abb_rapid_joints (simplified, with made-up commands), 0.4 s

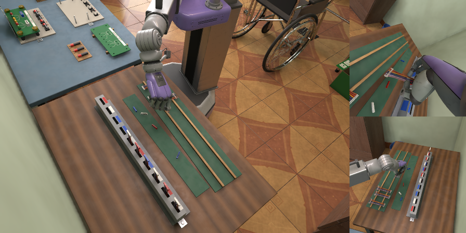R joints -53 91 138 21 -57 -61, 442 610 919, 28 5 -96, -21 98 -1, 0, tips 18 33 104, 18 61 105, 7 34 82, -8 30 74, -18 31 66. Torso joints 607. Base. Camera 651 1084 1593, -30 -50 -81, -90 43 7
MoveAbsJ [-52.8,91.0,138.2,21.3,-57.1,-61.2], v10, fine, tool0;
g_MoveTo 0.0;
Set_thumb [17.5,33.2,103.9];
Set_index [18.4,61.2,104.7];
Set_middle [6.5,34.4,81.7];
Set_ring [-8.3,30.2,73.9];
Set_little [-17.5,31.2,66.2];
Set_torso [607.0];
Set_base [0.0,0.0,0.0];

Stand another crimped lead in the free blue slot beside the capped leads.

MoveAbsJ [-52.0,90.2,126.9,14.6,-43.6,-69.5], v150, fine, tool0;
g_MoveTo 0.2;
Set_thumb [17.5,33.6,103.6];
Set_index [19.4,59.2,102.7];
Set_middle [6.4,34.2,81.7];
Set_ring [-8.5,30.2,72.8];
Set_little [-16.7,31.4,66.6];
Set_base [0.0,0.2,0.0];
